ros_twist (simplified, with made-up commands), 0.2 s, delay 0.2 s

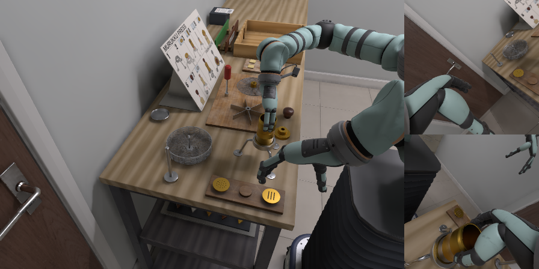R 441 -83 161, 0 0 -100, -10 100 0, 48, tips 13 7 105, 20 68 106, 6 68 105. L 380 259 320, 0 0 -100, -100 0 0, 81, tips 13 10 103, 18 -89 104, 3 -90 105. Base. Camera 440 589 709, 22 -70 -68, -96 -28 -2

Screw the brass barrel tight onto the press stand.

right_twist: {linear: {x: -0.007, y: 0.000, z: -0.001}, angular: {x: 0.01, y: 0.00, z: 1.34}}
right_gripper: {position: 0.053}
right_thumb: {thumb_x: 0.001, thumb_y: -0.007, thumb_z: 0.000}
right_index: {index_x: 0.001, index_y: 0.012, index_z: 0.001}
right_middle: {middle_x: -0.001, middle_y: 0.006, middle_z: 0.001}
left_twist: {linear: {x: 0.002, y: 0.000, z: -0.001}, angular: {x: 0.00, y: 0.00, z: 0.00}}
left_gripper: {position: 0.081}
left_thumb: {thumb_x: 0.000, thumb_y: 0.000, thumb_z: 0.000}
left_index: {index_x: 0.000, index_y: 0.000, index_z: 0.000}
left_middle: {middle_x: 0.000, middle_y: 0.000, middle_z: 0.000}
cmd_vel: {linear: {x: 0.000, y: 0.000}, angular: {z: 0.00}}
